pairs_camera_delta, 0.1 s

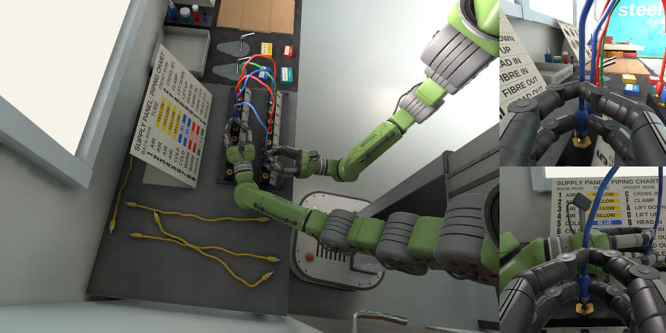R 65 -22 979, -99 -13 -5, 10 -92 38, 0, tips 19 0 144, 18 9 147, -18 12 145, -18 -10 144. L -47 -146 1027, -16 -93 33, 99 -13 10, 0, tips 19 2 145, 18 -7 147, -18 -12 145, -18 10 145. Base. Camera 1776, 3 -39 -92

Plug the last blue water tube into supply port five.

R: position x=+0 y=+2 z=+4 rotation rx=+0.0 ry=+0.1 rz=-0.1 thumb thumb_x=-1 thumb_y=+29 thumb_z=-22 index index_x=+0 index_y=-48 index_z=-40 middle middle_x=+0 middle_y=-42 middle_z=-32 ring ring_x=+0 ring_y=+41 ring_z=-31 | L: position x=+0 y=+1 z=+4 thumb thumb_x=+0 thumb_y=-32 thumb_z=-24 index index_x=+0 index_y=+47 index_z=-40 middle middle_x=+0 middle_y=+44 middle_z=-33 ring ring_x=+0 ring_y=-43 ring_z=-34 | base forward=+0 left=+0 turn_left=+0.0
